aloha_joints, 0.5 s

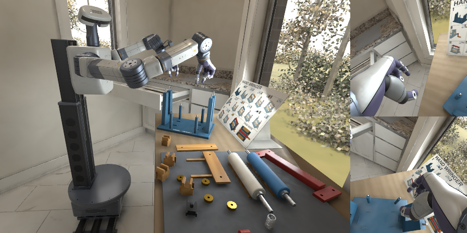R joints 87 42 -58 64 98 -85 -16, 657 -252 1102, -15 16 -98, 74 68 0, 25, tips 15 19 124, 15 75 125, 6 43 75, -10 40 66, -21 39 60. L joints 114 10 -94 98 78 -102 130, 533 -25 1101, 15 -16 -98, -74 -67 0, 25, tips 15 -19 125, 15 -75 126, 6 -43 74, -10 -40 66, -21 -39 60. Torso joints 657. Base. Camera 423 -1211 1258, 11 93 -35, 99 -10 4
[1.995, 0.177, -1.641, 1.707, 1.356, -1.775, 2.269, 0.26, 0.015, -0.019, 0.125, 0.015, -0.075, 0.126, 0.006, -0.043, 0.074, -0.010, -0.040, 0.066, -0.021, -0.039, 0.060, 1.523, 0.724, -1.018, 1.116, 1.711, -1.478, -0.271, 0.26, 0.015, 0.019, 0.124, 0.015, 0.075, 0.125, 0.006, 0.043, 0.075, -0.010, 0.040, 0.066, -0.021, 0.039, 0.060, 0.657, 0.000, 0.000, 0.000]

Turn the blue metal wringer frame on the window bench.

[1.995, 0.172, -1.640, 1.704, 1.356, -1.776, 2.269, 0.27, 0.015, -0.019, 0.124, 0.015, -0.075, 0.126, 0.006, -0.043, 0.074, -0.010, -0.040, 0.066, -0.021, -0.039, 0.060, 1.522, 0.728, -1.017, 1.117, 1.712, -1.477, -0.272, 0.27, 0.015, 0.019, 0.124, 0.015, 0.075, 0.125, 0.006, 0.043, 0.075, -0.010, 0.041, 0.066, -0.021, 0.039, 0.059, 0.657, 0.000, -0.053, 0.059]
